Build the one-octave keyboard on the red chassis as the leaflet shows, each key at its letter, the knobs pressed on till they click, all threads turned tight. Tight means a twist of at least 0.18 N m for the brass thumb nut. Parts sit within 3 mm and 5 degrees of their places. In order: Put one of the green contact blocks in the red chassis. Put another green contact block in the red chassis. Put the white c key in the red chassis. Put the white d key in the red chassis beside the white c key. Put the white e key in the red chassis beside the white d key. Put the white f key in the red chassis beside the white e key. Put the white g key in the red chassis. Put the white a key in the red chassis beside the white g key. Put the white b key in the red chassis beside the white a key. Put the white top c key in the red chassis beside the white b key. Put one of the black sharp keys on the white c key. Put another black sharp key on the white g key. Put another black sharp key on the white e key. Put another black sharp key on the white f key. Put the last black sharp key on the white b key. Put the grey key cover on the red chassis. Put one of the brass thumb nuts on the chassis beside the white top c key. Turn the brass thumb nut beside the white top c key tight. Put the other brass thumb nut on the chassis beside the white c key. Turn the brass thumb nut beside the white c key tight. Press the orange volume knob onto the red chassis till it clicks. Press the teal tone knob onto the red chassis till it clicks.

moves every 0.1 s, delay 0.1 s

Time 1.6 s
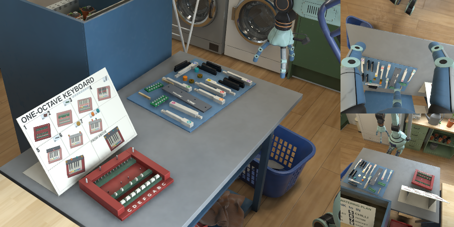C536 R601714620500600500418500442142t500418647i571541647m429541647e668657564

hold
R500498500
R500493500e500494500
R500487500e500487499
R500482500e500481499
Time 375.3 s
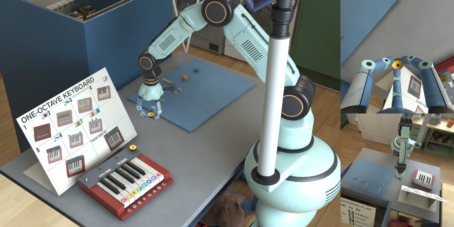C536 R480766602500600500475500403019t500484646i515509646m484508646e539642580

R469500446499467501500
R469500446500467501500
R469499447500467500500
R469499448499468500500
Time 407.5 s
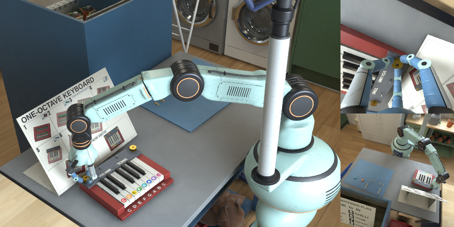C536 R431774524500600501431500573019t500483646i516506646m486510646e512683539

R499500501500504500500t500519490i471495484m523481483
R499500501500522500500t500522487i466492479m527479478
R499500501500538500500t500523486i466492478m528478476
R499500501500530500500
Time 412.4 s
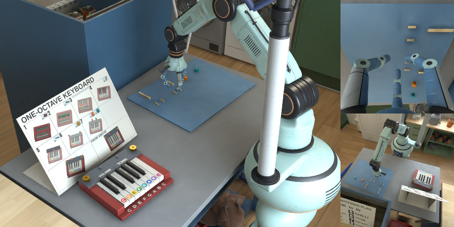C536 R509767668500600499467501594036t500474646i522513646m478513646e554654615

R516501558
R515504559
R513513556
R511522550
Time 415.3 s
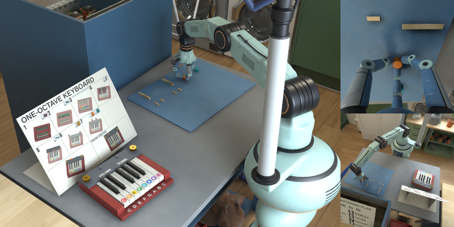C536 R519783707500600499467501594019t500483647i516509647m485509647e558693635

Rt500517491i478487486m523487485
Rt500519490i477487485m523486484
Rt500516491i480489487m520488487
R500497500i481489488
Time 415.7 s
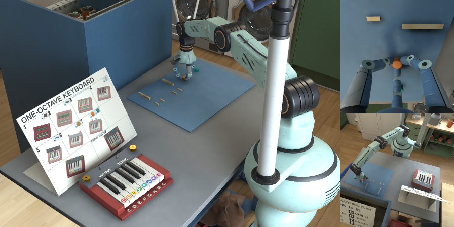C536 R519783707500600499467501594016t500484646i514508645m487507645e558693635

R500493500
R500487500
R500483500
R500486500
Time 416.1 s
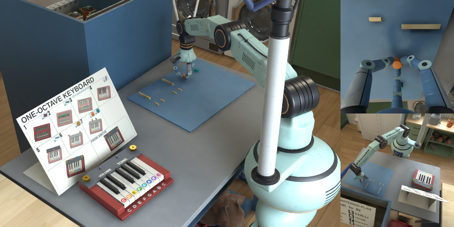C536 R519779707500600499467501594016t500484645i514508645m487507645e559690634

R500491500
R500495500
hold
hold
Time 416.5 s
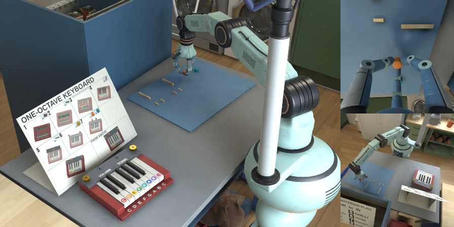C536 R519776707500600499467501594016t500484645i514508645m487507645e559688634

hold
R499497496
R497493490500499501500
R493486477500496501500
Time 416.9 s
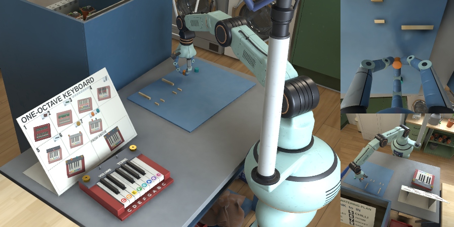C536 R518774705500600499467501594016t500484645i514508645m487507645e559684633

R488480464500493500500t500516492i482487488m519488488
R484479452500490499500t500517491i480487487m521487487
R482484445500489500500t500520489i477485484m523486484
R480491442499489500500t500522487i475484481m526484481
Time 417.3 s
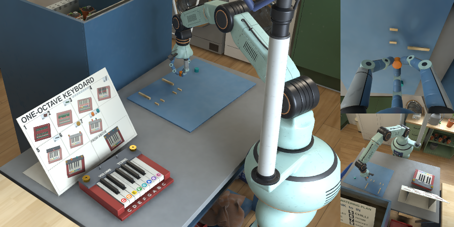C536 R512767686499600500454500589015t500484645i514508645m487507645e556663622

R480497442499489500500t500523486i474483480m527484479
R479500443499488500500m527484480
R479499444499489500500
R478500443499489500500t500521488i476485483m524485483
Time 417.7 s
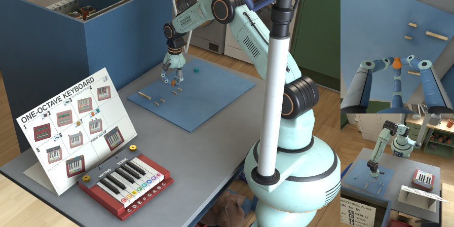C536 R503766661499600499440500580015t500484645i514508645m488507645e551651609

R477500444499489500500t500517491i480487487m520487487
R477500444499488500500i482488488m518488488
R476500444500489500500t500519490i479486486m521486486
R476500445500489500500t500518491i480487487m520487487
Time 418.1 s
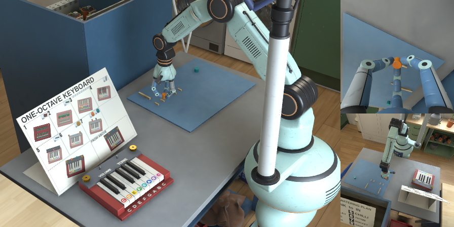C536 R492766636500600500427500569015t500484645i514508645m487507645e546645597

R476500445499489500500t500517491i482488488m519488488
R474500445499488500500
R474500445499488500500
R474500446499489500500t500518490i481487487m520487487
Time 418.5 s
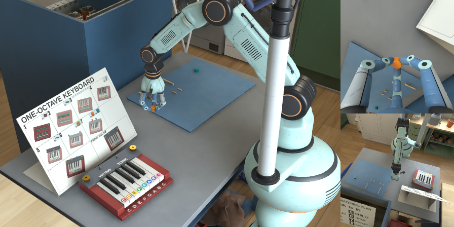C536 R482766612500600499416500555016t500483646i514508645m487507645e540644586

R473500446499489500500t500517491i482488488m518488488
R473500446499489500500t500518490i481487487m520487487
R472500446500489500500t500517491i482488489m518488488
R472500447500489500500t500518490i481487487m520487487
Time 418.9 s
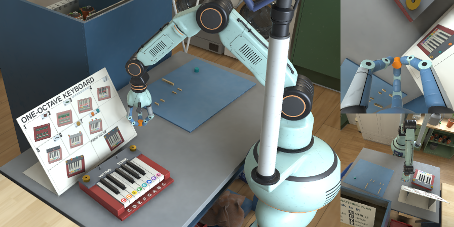C536 R470766589501600500408501540016t500483646i514508645m487507645e534645574

R471500447499489501500t500517491i482488489m518488488
R470500448499489501500
R470500448499489500500t500518490i481487487m520487487
R470500448499489500500t500517491i482488488m518488488
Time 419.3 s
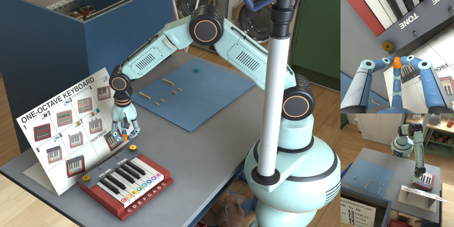C536 R457766566501600499403501525016t500483646i514508645m487507645e527651563

R469500447500488501500t500518490i481487487m520487487
R470500451500489501500t500520489i479486486m521486486
R473501455499490500500
R480504467499493500500t500521488i478485484m522485484
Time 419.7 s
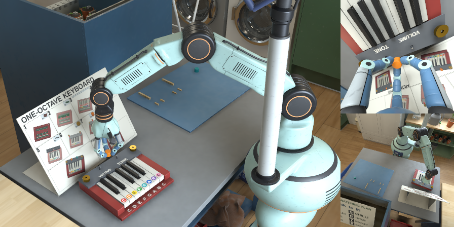C536 R444766545501600499400501508015t500484646i514508645m487507645e520661551

R487507479500496501500t500523486i475484482m525484481
R494508491500498501500t500524485i474483480m526483480
R498508498
R499505501i475483481
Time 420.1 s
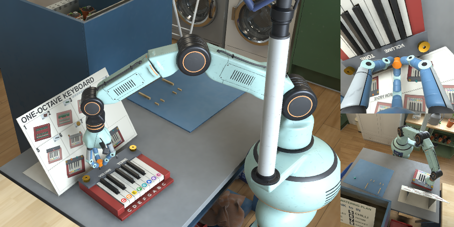C536 R441769539501600499400501504015t500484645i514508645m487507645e517666548

hold
R500500500
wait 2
R501502500
R501503500
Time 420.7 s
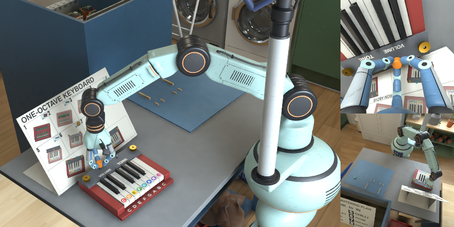C536 R440769539500600499400500504015t500484645i514508645m487507645e517666548

R500503500
R500504500
R500506500
R500509500
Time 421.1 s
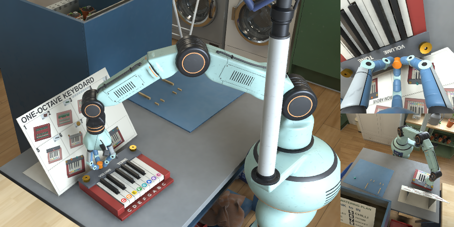C536 R441771539501600499400501504015t500484645i514508645m487507645e517667548

R500511500
R500510500
R500509500
R500510500
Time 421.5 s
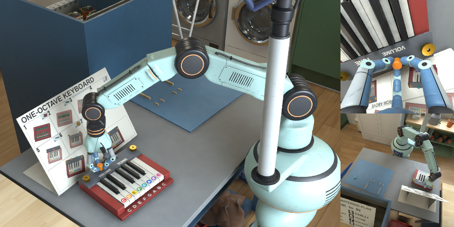C536 R441774539500600499400500504014t500485645i513508644m487507645e516669548

hold
Rt500522488i473485481m527484480
R501507499
R501505499
R501502499
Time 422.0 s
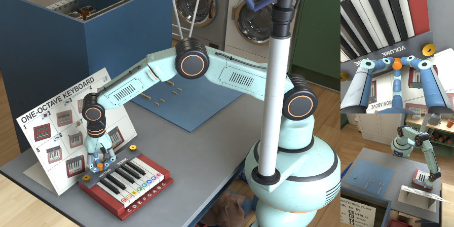C536 R441774539500600499400500504014t500485645i513508644m488507645e516669548

R501498499
R501496499
R500495499
Rt500522487i473483480m528484478
hold
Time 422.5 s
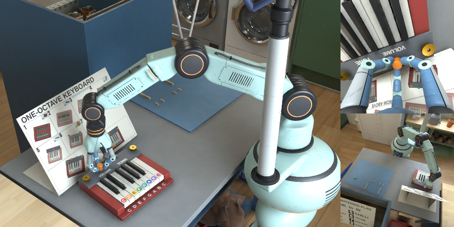C536 R441773539501600499400501504015t500484645i513508645m487507645e517668548

hold
Rt500512494i485491491m516491491
Rt500501500i499500500m501500500
Rt500498500i502501500m498501500
Rt500496500i503502500m497502500
Rt500494499i505503499m495503499
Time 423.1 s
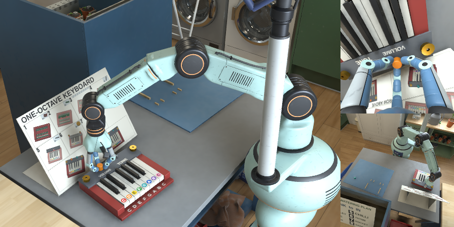C536 R441773539500600499400500504020t500482646i515509646m484509647e517668548

Rt500494500i505503500m494504499
Rt500496501i504502501m495503500
Ri503501501
R501498501
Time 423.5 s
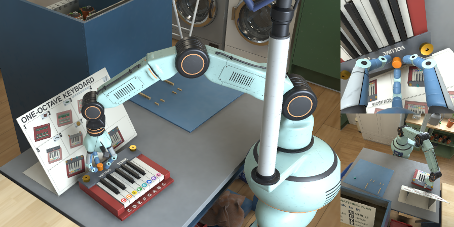C536 R441772539500600499400500504032t500476646i520512646m479512646e517668548

R501494501
R500487500
R500480500
R500479500
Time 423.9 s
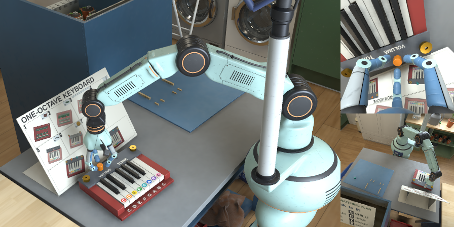C536 R441768539500600499400500504034t500475647i521512646m478512646e518665548

R500484500
R500492500
R500497500
R500499500
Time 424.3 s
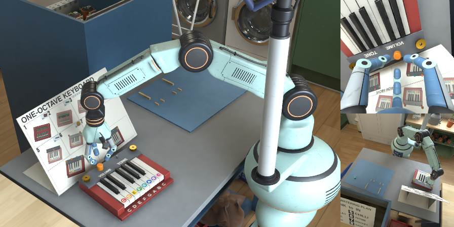C536 R441763539500600499400500504034t500475647i521512646m478512646e519663549

hold
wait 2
B500499500
B500498500
B500497500
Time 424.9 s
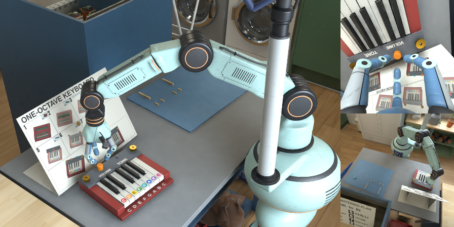C536 R441763539501600499400501504034t500475647i521512646m478512646e519663549

B500497500
B500496500
B501495500
B501494500
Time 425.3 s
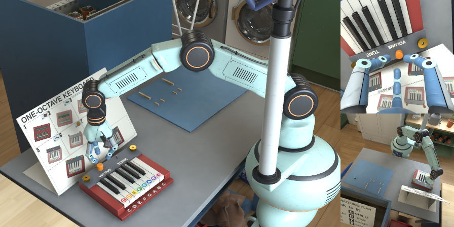C536 R442763540500600499400501504034t500475647i521512646m478512646e521663550

B501494500
B500493500
B500493500
B500492500
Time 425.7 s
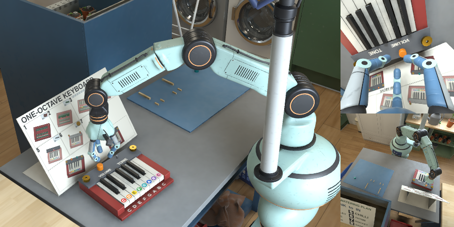C536 R444763543501600499400501504034t500475647i521512646m478512646e523663552

B501492500
B501491500
B501490500
B501490500
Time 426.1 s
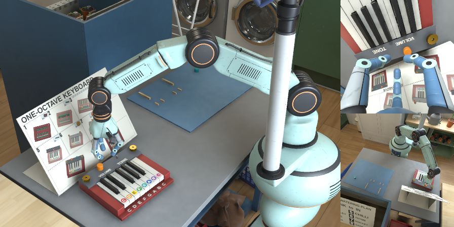C536 R446763546501600499400501504034t500475647i521512646m478512646e525663555

B501490500
B501489500
B501489500
B501489500
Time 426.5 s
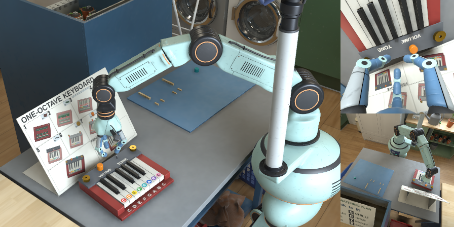C536 R449763549501600499400501504034t500475647i521512646m478512646e528663559

B500489500
B500489500
B501490500
B501490500
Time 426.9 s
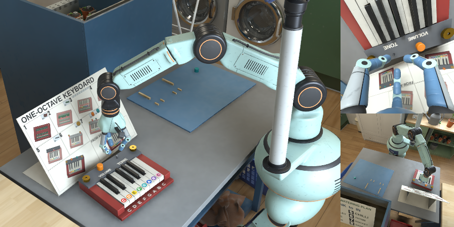C536 R453762553500600499400500504034t500475647i521512646m478512646e531663562

B501489500
B501489500
B501490500
B501491499
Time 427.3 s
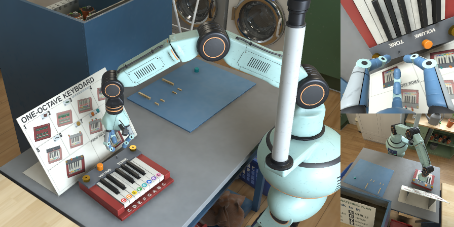C536 R456762557500600499400500504034t500475647i521512646m478512646e534663566

B501491499
B500491500
B500492501
B500492500
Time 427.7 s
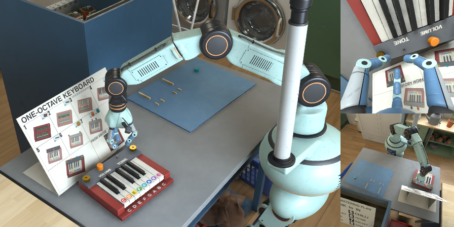C536 R458762559500600499400500504034t500475647i521512646m478512646e536663569

B501493500
B501494500
B501495500
B500495500
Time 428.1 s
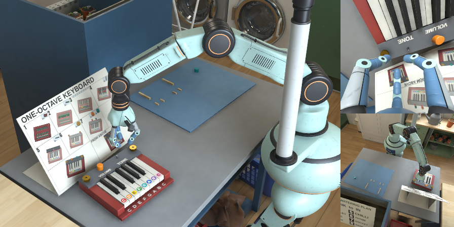C536 R460762562500600499400500504034t500475647i521512646m478512646e538663571

B500496500
B500497500
B500498500
B500498500
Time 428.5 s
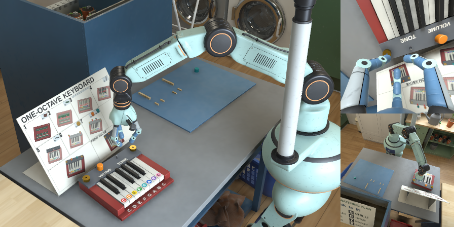C536 R461762563500600499400500504034t500475647i521512646m478512646e539663572

hold
hold
hold
R501497503t500499500i501501501
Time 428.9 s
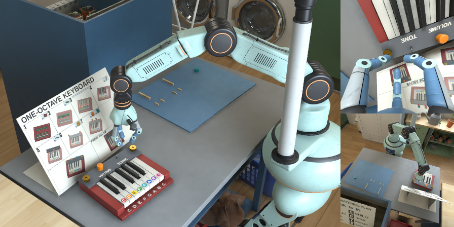C536 R461762563500600499400500504034t500475647i521512646m478512646e539663572

R504493508
R509492521
R515495533500501500500
R520497545
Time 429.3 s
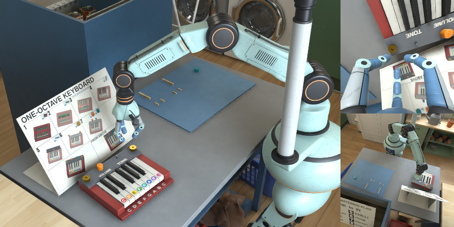C536 R464760571500600499400500505035t500474647i522513647m478512646e542657577

R523499551500501500500
R524500555500502499500
R524500554
R524500554501501500500
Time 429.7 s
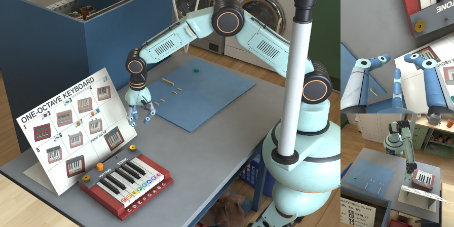C536 R475760594500600499400500507035t500474647i522513647m478512646e548650588

R524500554501502500500
R524500554
R524500555500501499500
R524500555500502500500
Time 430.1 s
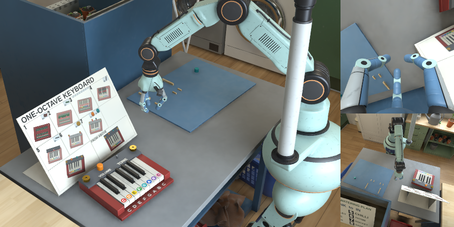C536 R485760618500600499400500509035t500474647i522513647m478512646e554646600

R524500555
R524500555501501499500
R524500555501501499500
R524500554501502500500
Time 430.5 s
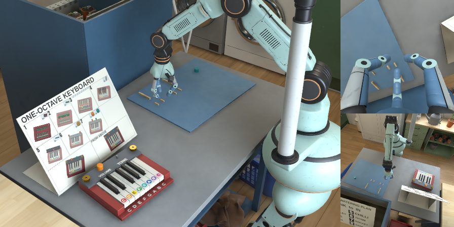C536 R496760642500600499401500511035t500474647i522513647m478512646e559646611

R524500554
R524500555501502499500
R524500554
R524500554500501500500
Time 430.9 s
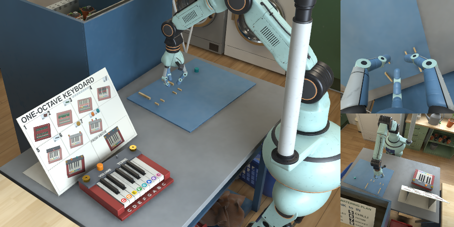C536 R506759665500600499401501513035t500474647i522513647m478512646e564648622

R524500553500502500500
R524500555
R524500555501501500500
R523500554501501500500
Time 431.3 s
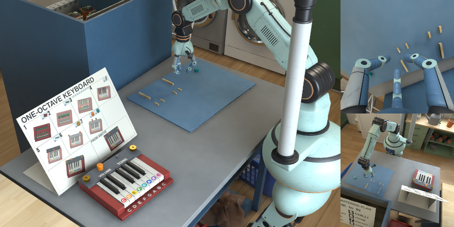C536 R517760689500600499401500515035t500474647i522513647m478512646e569654634

R523502554501502500500
R524510554
R524519554501502500500
R521527550
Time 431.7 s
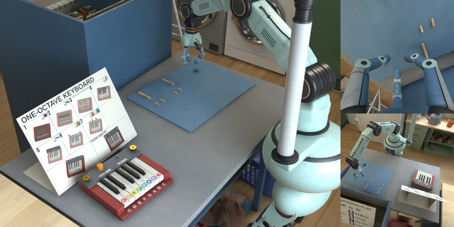C536 R527764712500600499402500518035t500474647i522513647m478512646e573668647

R519533544
R513534530501501500500
R507530517
R502520507
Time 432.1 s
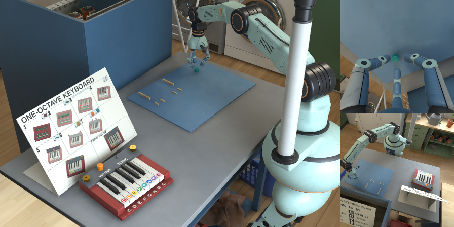C536 R533777726500600499402500519035t500474647i522513647m478512646e576687656

R500511502
hold
hold
R499500500
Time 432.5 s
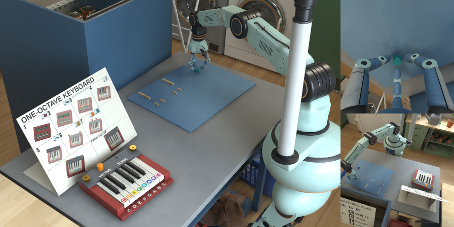C536 R534780727500600499402500519035t500474647i522513647m478512646e576689656

hold
hold
R500503500
R500506500
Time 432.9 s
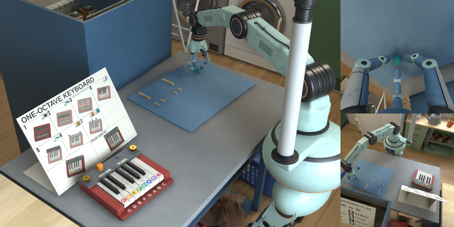C536 R533781727500600500402500519035t500474647i522513647m478512646e576690656

R500507500
R500507500
hold
hold
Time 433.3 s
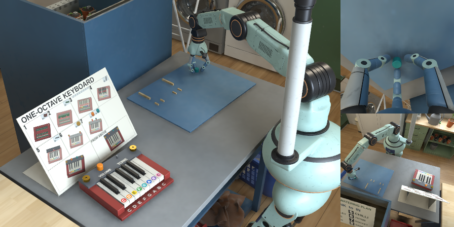C536 R533783727500600500402500519035t500474647i522513647m478512646e575691656

R500500500t500505500i495497500m503498501
hold
Rt500505500i495497499m504498500
Rt500505500i495496500m505497500
